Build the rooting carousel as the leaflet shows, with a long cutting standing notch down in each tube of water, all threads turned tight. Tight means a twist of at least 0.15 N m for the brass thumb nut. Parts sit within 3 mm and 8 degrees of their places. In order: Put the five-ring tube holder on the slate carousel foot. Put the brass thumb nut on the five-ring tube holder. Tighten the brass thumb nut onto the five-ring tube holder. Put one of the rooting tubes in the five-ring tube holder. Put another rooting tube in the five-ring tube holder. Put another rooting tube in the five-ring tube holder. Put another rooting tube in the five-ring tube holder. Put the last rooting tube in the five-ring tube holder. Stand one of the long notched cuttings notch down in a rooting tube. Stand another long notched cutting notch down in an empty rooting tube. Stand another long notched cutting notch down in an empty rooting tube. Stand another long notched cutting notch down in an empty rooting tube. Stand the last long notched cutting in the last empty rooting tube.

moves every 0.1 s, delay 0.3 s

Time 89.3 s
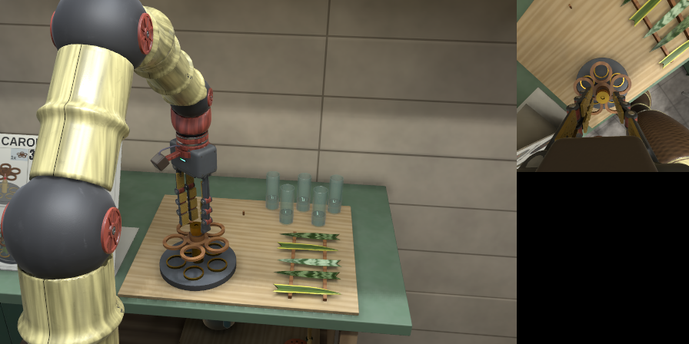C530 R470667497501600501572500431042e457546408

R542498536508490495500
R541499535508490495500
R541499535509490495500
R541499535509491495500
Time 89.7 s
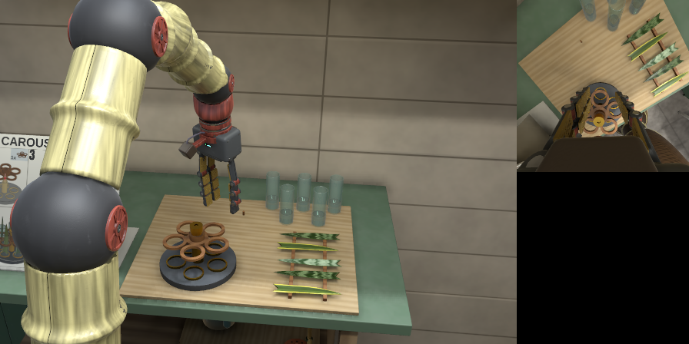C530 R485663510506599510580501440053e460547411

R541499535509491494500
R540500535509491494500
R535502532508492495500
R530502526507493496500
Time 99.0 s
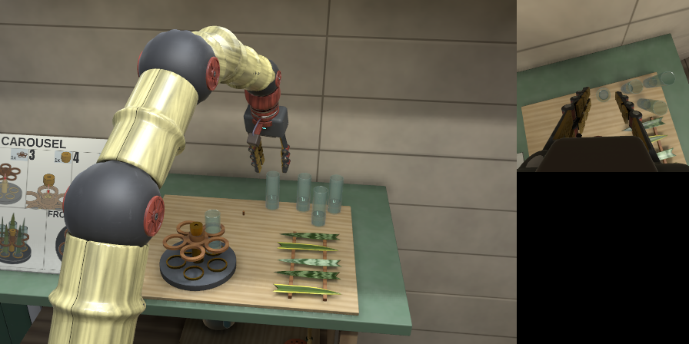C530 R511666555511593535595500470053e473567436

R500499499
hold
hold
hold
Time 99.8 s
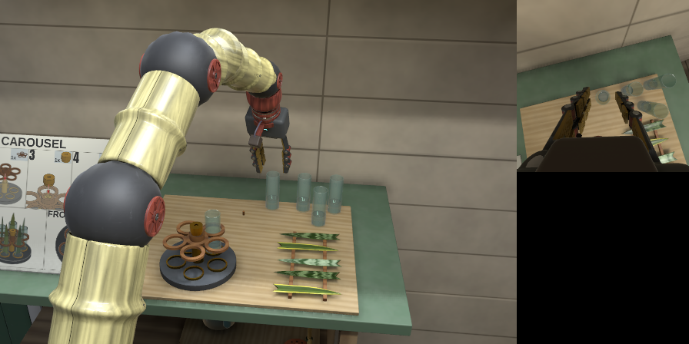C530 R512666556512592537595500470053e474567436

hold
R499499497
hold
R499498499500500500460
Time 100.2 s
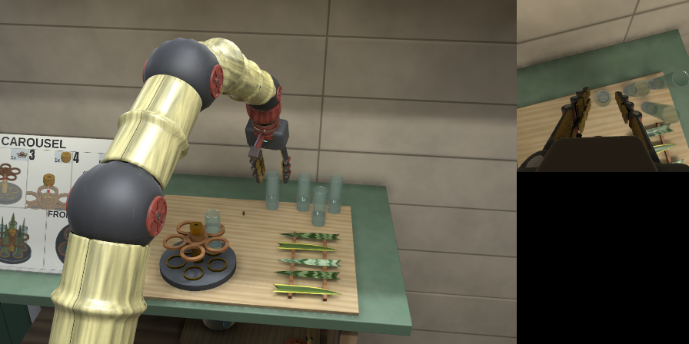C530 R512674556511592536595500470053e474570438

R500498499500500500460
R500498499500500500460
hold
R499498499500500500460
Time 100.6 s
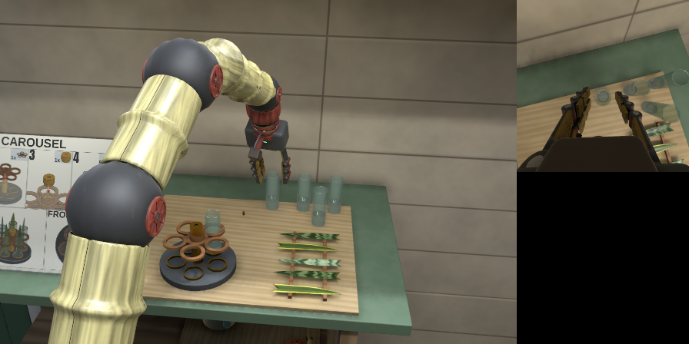C530 R511674556511592537595500470053e474570438

R499498499500500500460e500500505
Re501501505
hold
hold
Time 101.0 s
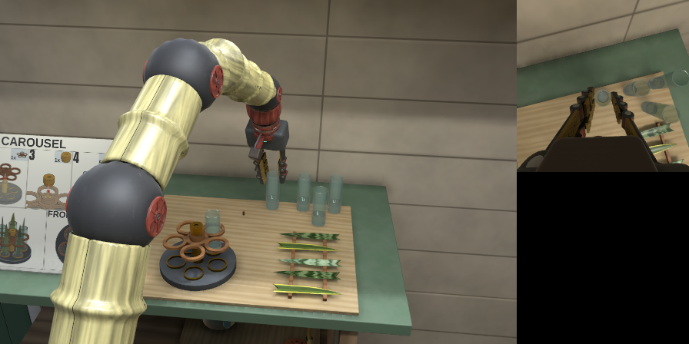C530 R512674556511592536595500470034e475570438

hold
hold
hold
R497487495
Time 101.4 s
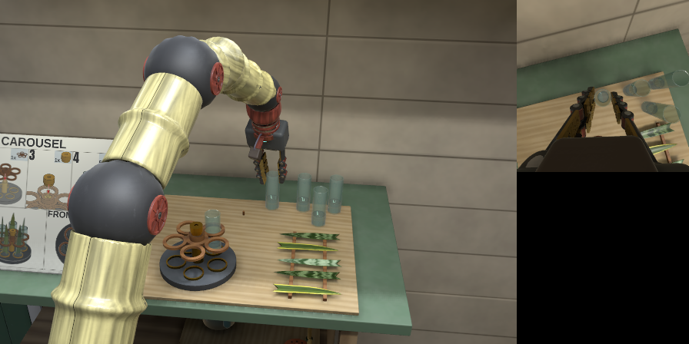C530 R512674556511592537595500470033e475569438

R492476490500499500500
R482466480501498500500
R472467469500497500500
R466468463500497500500
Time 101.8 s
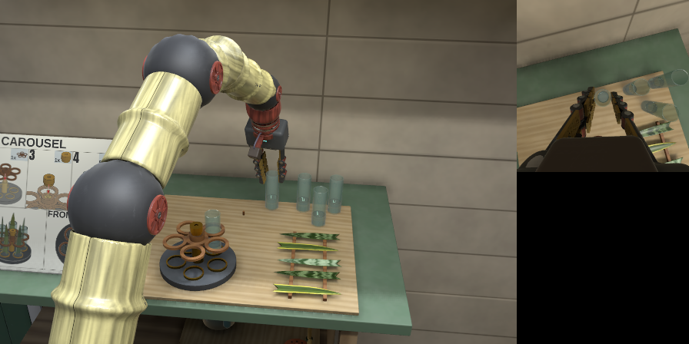C530 R511672555511592537595500470033e474569438

R464470461499497500500
R464472460499497500500
R464472460499497500500
R464473460499497501500
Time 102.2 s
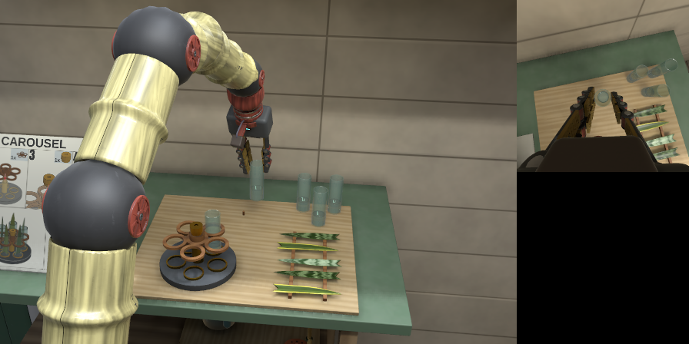C530 R499659543510592538596500474033e468556426

R463472460499496501500
R463473459499496500500
R463476459499497500500
R463487459498497500500
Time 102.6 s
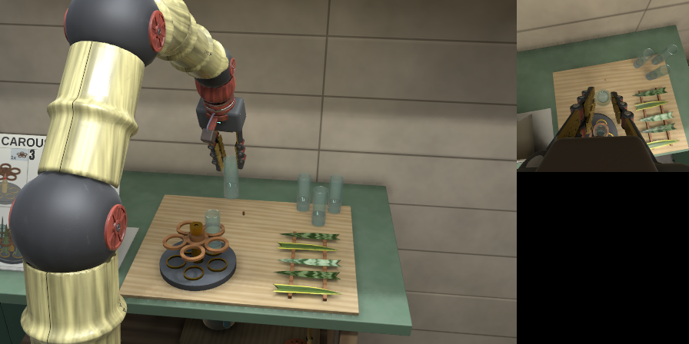C530 R484649528509592539597500478033e460545409

R465499462498497501500
R474514472499497501500
R485524483
R494526492499498501500
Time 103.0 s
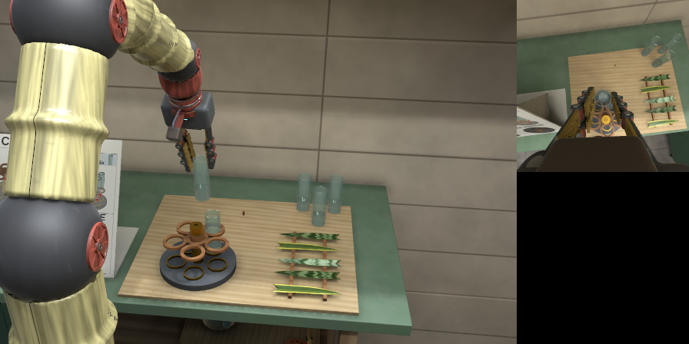C530 R469642512508592538598499482033e454538391

R498519497
R500509498500499500500
hold
hold
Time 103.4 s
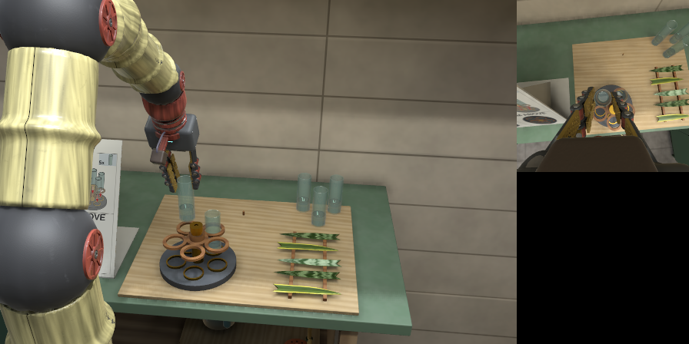C530 R463651506506592538599500485033e452538388

hold
hold
hold
R501499500
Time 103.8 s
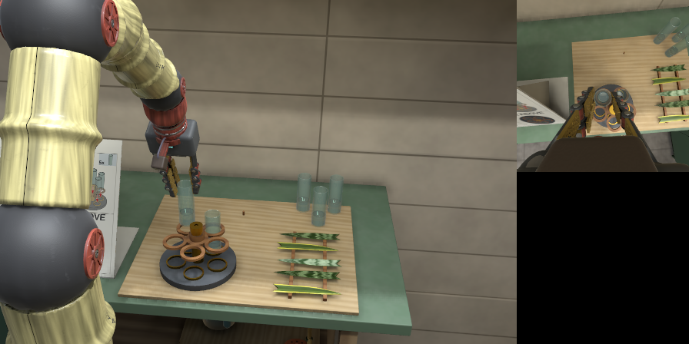C530 R463653506505592538599500486033e452538388

hold
hold
hold
R500500499
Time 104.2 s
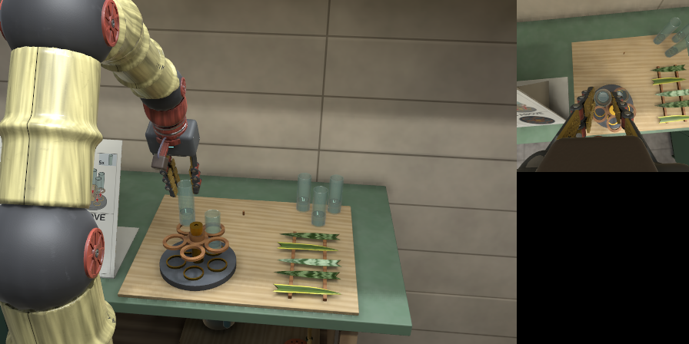C530 R463653506505592538599500486033e452538389

R500503499
R500508499
R500513498
R500519498501500500500
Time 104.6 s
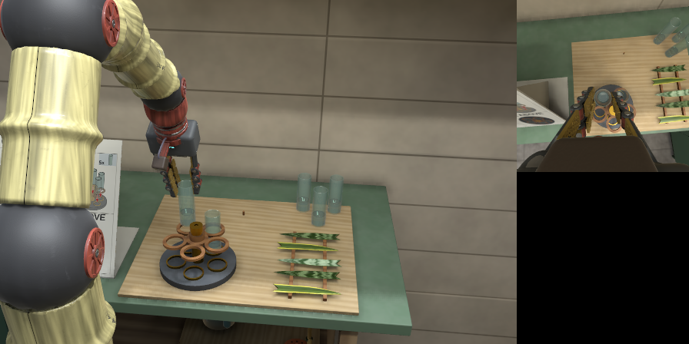C530 R463653506505592538599500486033e452538389

R500523499
R500525499
R500524498
R500518498
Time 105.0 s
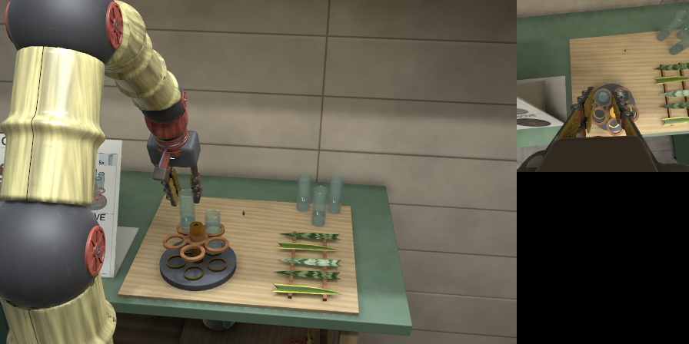C530 R463660506506592538599500486033e452539391

R500510498
R500504498
R500502498
hold
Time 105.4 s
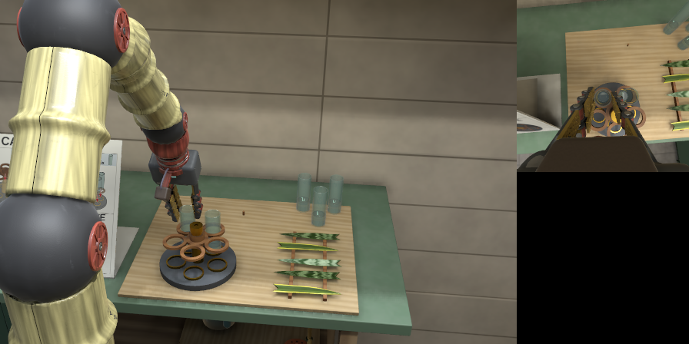C530 R463669506506592539599500486033e453542396

hold
hold
R500499499500500500510
R500499499500500500507
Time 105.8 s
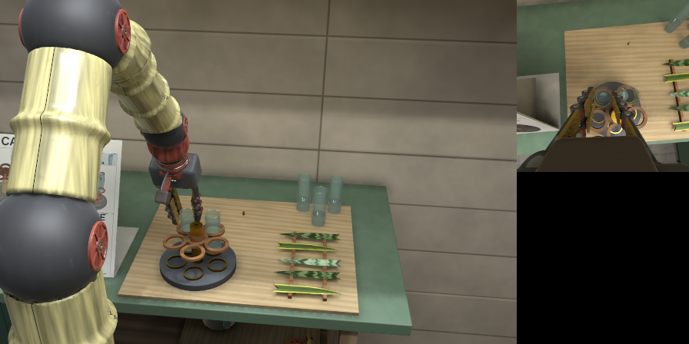C530 R463671506506592539599500486033e453542397

hold
hold
hold
hold
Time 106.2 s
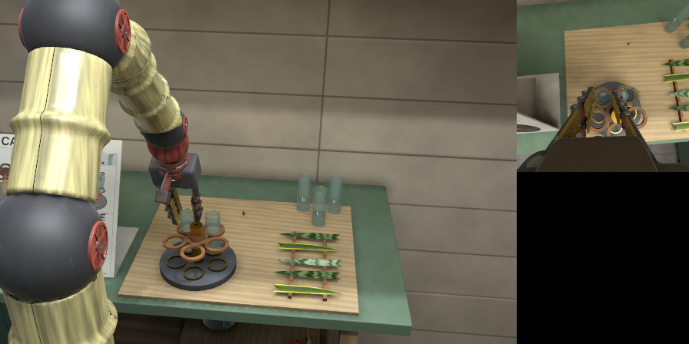C530 R463671506506592539599500486033e453542397

R501492499
R501482499
R506474502500500500513
R516472506
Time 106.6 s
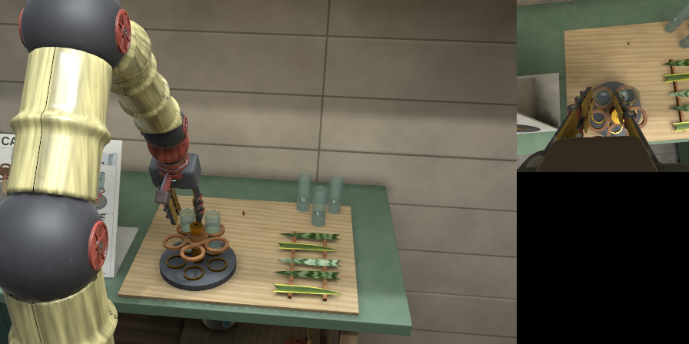C530 R463671506506592539599500486040e453543397

R530477513500501500500
R541487518
R548498520500502500500
R550501521
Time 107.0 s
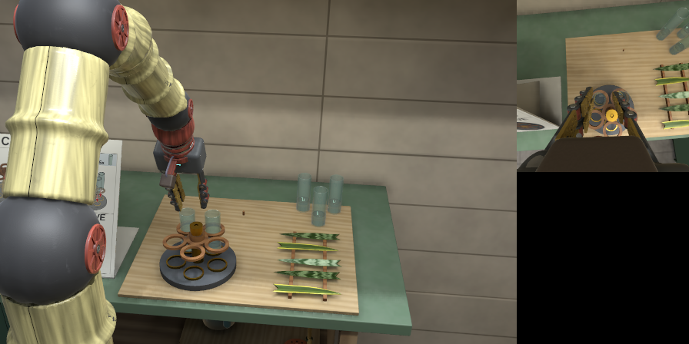C530 R467661507506592539599500486042e453541394

R550501520
R549501520500501499500
R549502520500502499500
R548502520
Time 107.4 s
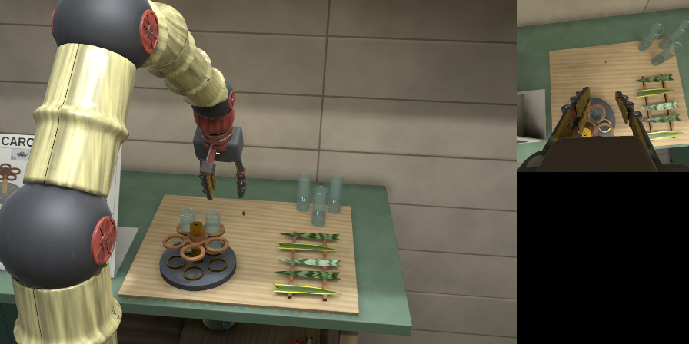C530 R487660516506592538599501484053e460543401

R548501520
R548501520501502500500
R548502520
R548503520
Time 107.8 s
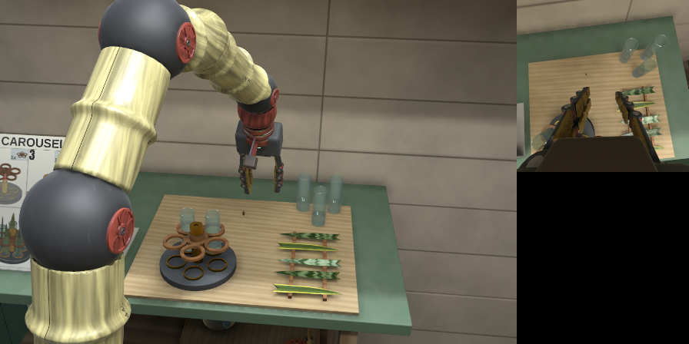C530 R507662524506593537598500482053e469548411

R544503518500501499500
R539503516
R529504512501501499500
R520505507501501499500
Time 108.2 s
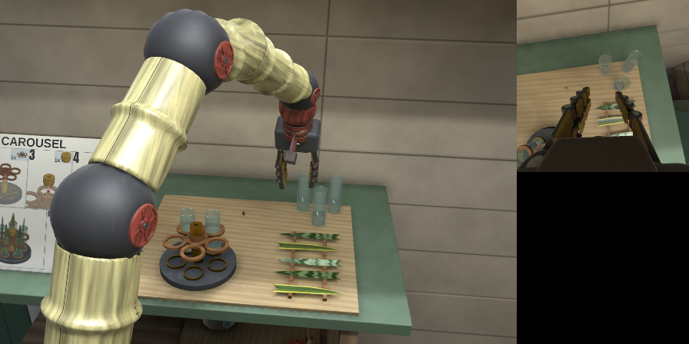C530 R528663533506593537598501481053e479556420

R511503504
R505500501
hold
hold
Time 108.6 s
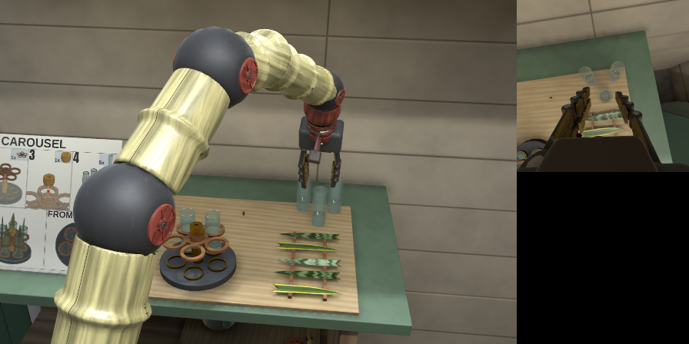C530 R539666537507593537598500480053e486563426

hold
hold
hold
R498498498
hold
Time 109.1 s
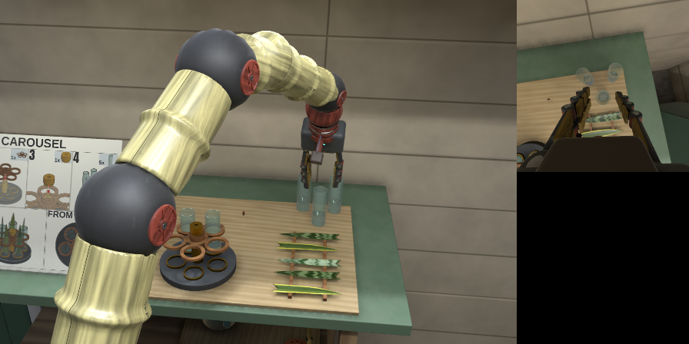C530 R540666538508592537598500480053e487563427

hold
hold
R500509498
R500519498
R500521498
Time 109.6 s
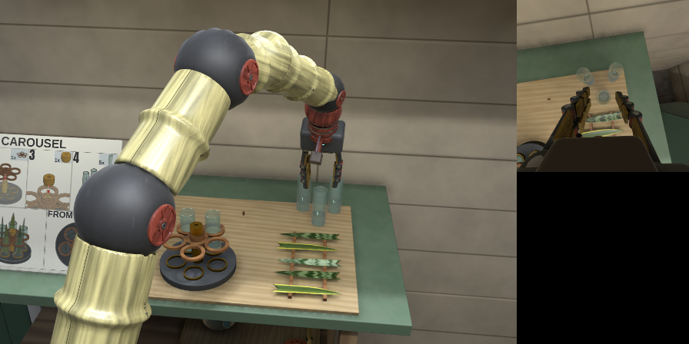C530 R540666538508592537598500480053e487563426

R500512500
R499504498
hold
hold
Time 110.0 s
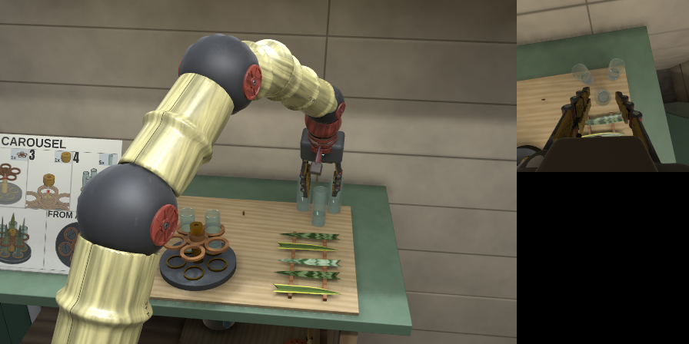C530 R540673538508592537598500480053e488566428

R499498499500500500460
R500499499500500500460
R500498499500500500460
hold
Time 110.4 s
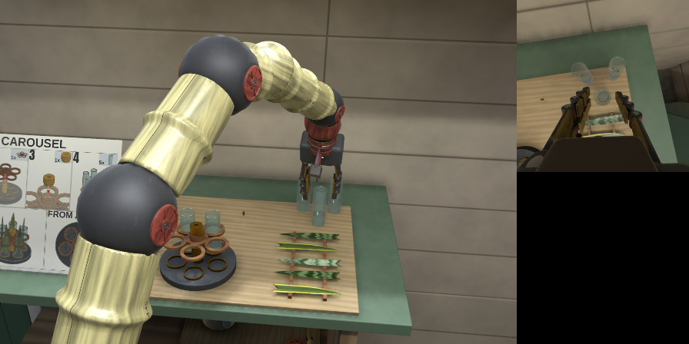C530 R540674537508592537598500480053e488566428

hold
R499498499500500500460
R499498499500500500460
R499498499500500500465
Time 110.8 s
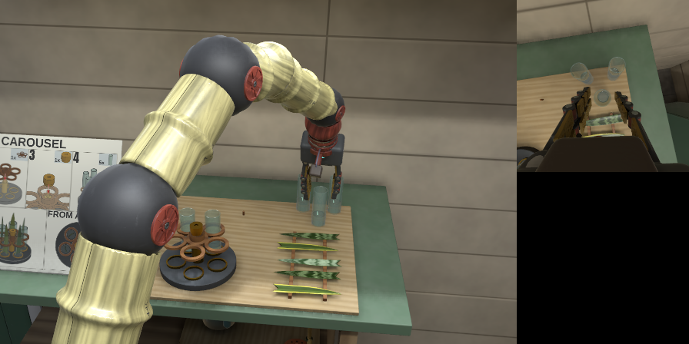C530 R540674538508593537598500479047e488566428

hold
hold
hold
hold
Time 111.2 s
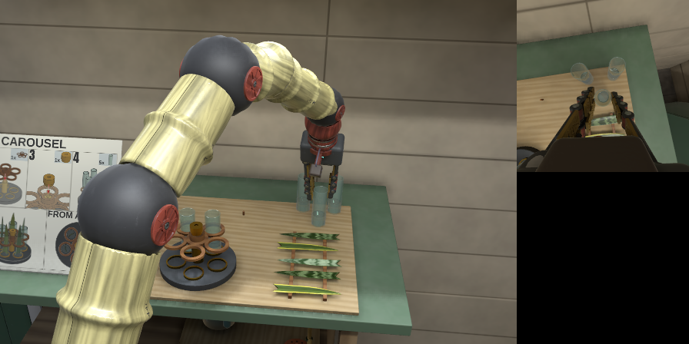C530 R540674538508593537598500479034e488566429

R496489496501498500500
R491479491501495500500
R480472482500490500500
R468473473500485500500
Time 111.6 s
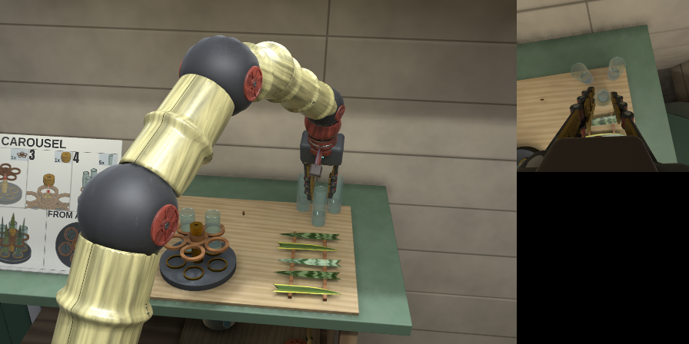C530 R540674538508593537598500480033e488566429

R460476467500483500500
R458478465500482501500
R458480464499481501500
R458482465499480501500
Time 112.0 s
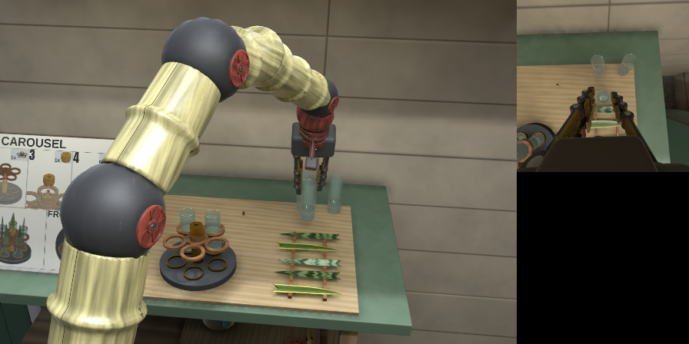C530 R530665530502592539600499495033e484559421

R457482464499481501500
R456482464499481501500
R456481464499481501500
R457482464499481501500
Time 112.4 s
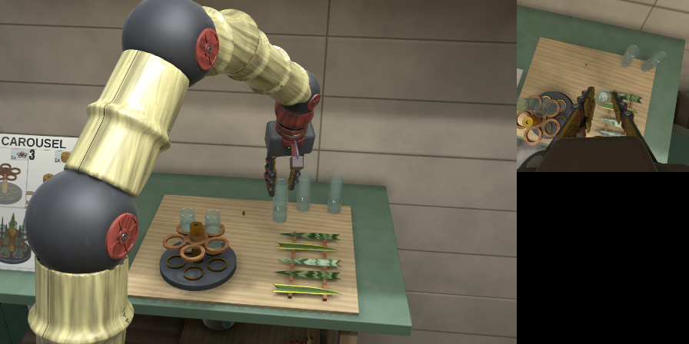C530 R513658516492592538598499521033e475549408

R459484464499481501500
R461487466500482500500
R466493471500485500500
R472500477499488501500
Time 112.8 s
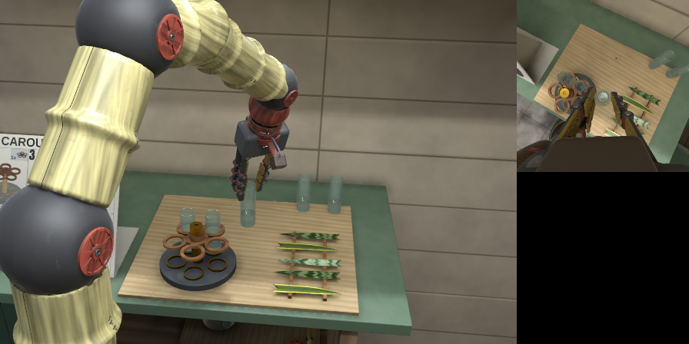C530 R495651502483592534589500546033e467542395

R482507485499491501500
R491511492499494501500
R497507497500497500500
hold
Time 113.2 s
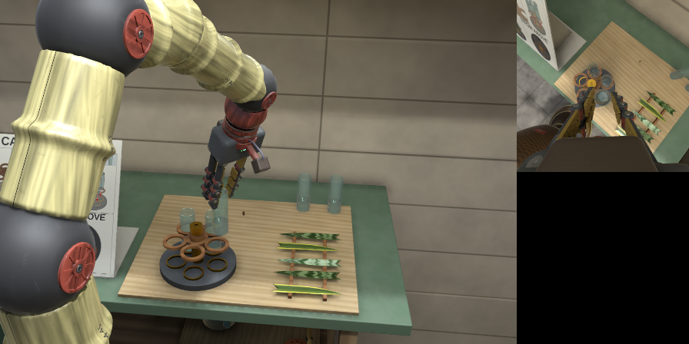C530 R482650492476592530578500562033e461539386

hold
R500498498
hold
R500500499
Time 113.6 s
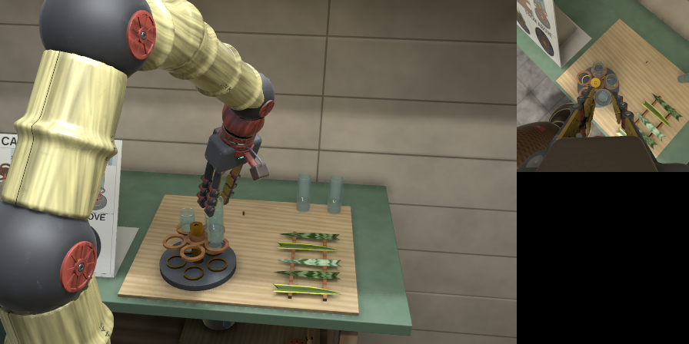C530 R481653491475592529576500565033e461539387

R501503499501500501500
R500507498
R500512498
R499518498
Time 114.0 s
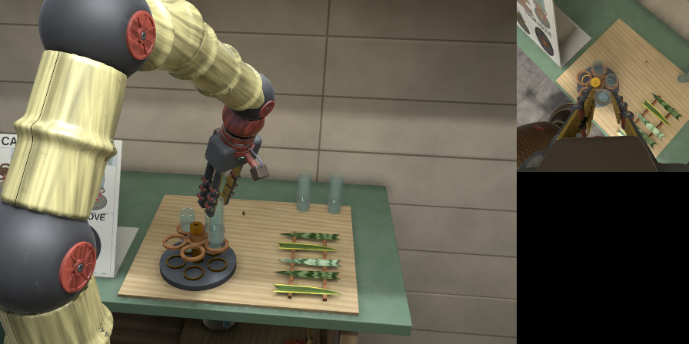C530 R481653491475592529576500565033e461539387

R499523498
R499525498
R499524498
R499518498
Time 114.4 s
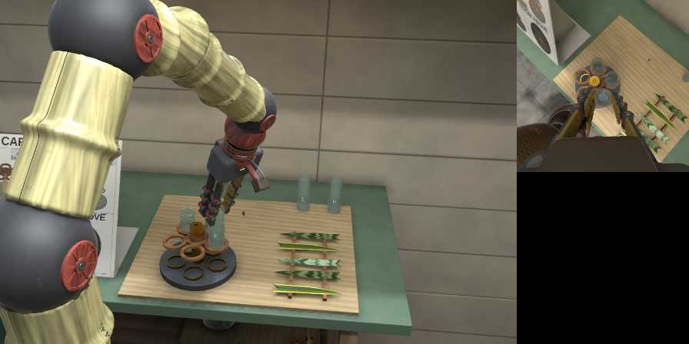C530 R481660491474592530576500565033e463541389

R500510499
R500504498
R499501499
R499500499
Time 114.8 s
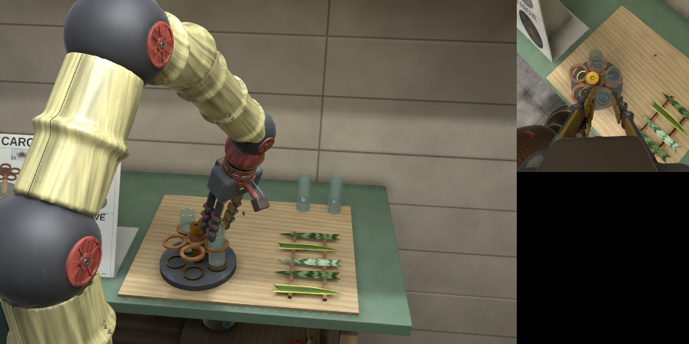C530 R481669491474592530576500565033e465543393

hold
hold
R500498499500500500510
R500498499500500500506
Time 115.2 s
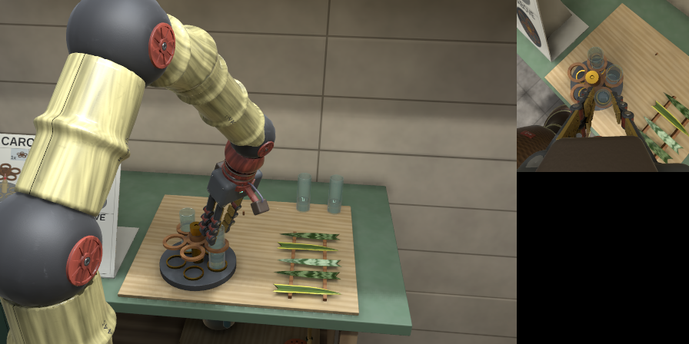C530 R481670491474592530576500565033e465544394

hold
hold
hold
hold
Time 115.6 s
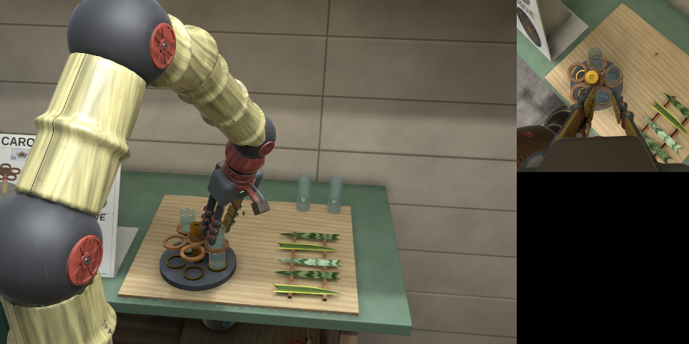C530 R482670491474592529576500565033e465544394

R499497498
R499488498
R500478500500501499514
R507472509500504499500
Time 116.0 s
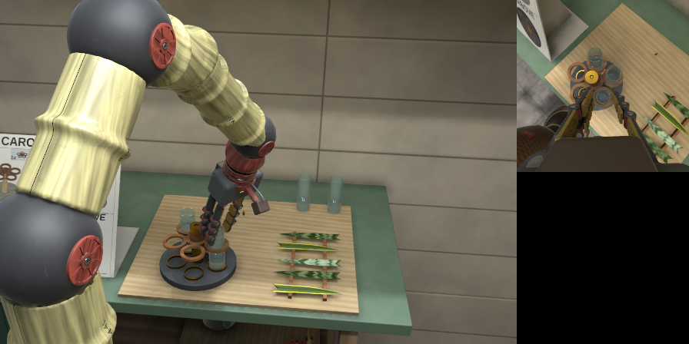C530 R482670491474592530576500565039e465544394

R514474518500509500500
R523483530500514500500
R528493537500517500500
R530499541500519500500
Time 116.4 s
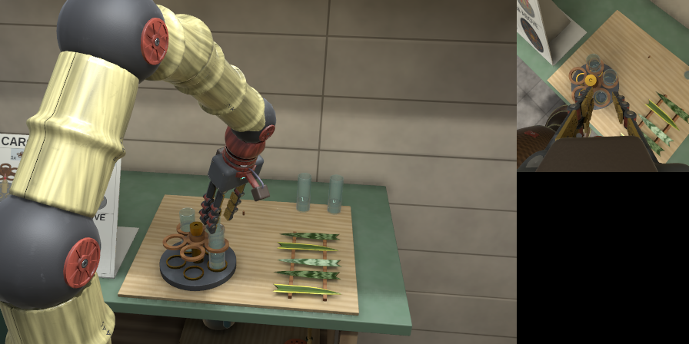C530 R483662493476592531578499562039e464542392

R531501541500519500500
R531501541501519500500
R531502540501519499500
R531502540501519499500
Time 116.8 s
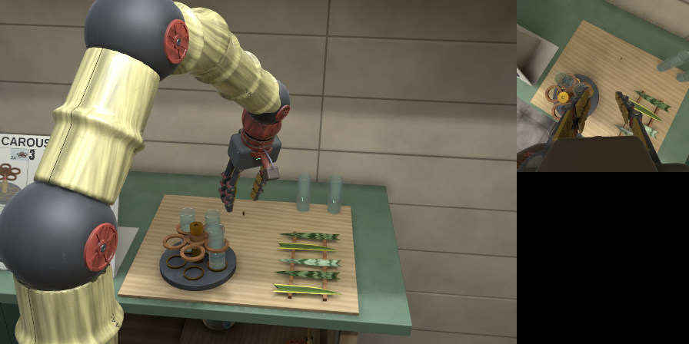C530 R495660508484592535591501542053e468544400

R530502541501519499500
R531502541501519499500
R531502540501519499500
R531502540501519499500
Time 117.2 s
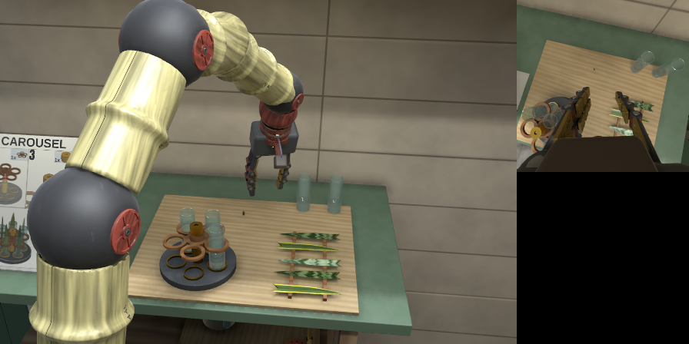C530 R508661525493592537599501516053e474550412

R529503539501518499500
R526504536501517499500
R523504530501514499500
R517505521501511499500
